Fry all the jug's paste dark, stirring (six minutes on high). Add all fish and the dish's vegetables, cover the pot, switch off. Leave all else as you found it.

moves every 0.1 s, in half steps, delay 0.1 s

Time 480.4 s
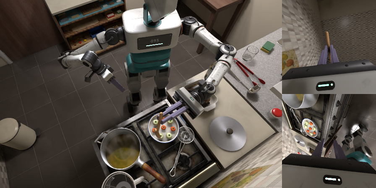C562 R470723380549586488448540576040e386708422 L516658306419483444443500582011e612681406

E439500
E447500
hold
hold
hold
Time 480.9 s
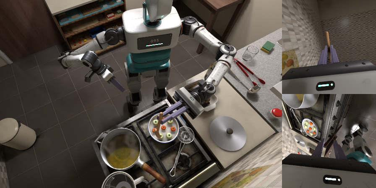C562 R470723380549586488448540576040e386708422 L516658306419483444443500582011e612681406

hold
hold
hold
hold
L517514513500504492500
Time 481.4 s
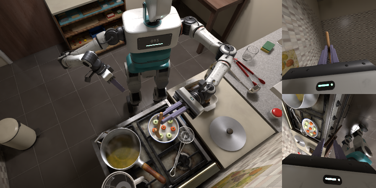C562 R470723380549586488448540576040e386708422 L516658306419483444443500582011e612681406

L534532527501510484500
L553546541499514475500
L561554549499516468500
L566558551499518466500
L566560553499518466500
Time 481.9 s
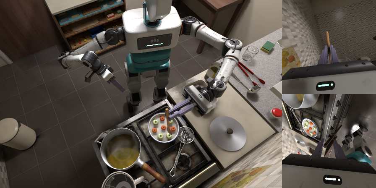C562 R470723380549586488448540576040e386708422 L527667315413497452452510587011e621676413

L568560553499518468500
L569558556499518468500e529478536
L569558556497520468500
L569558556497520468500
L571558556497520468500
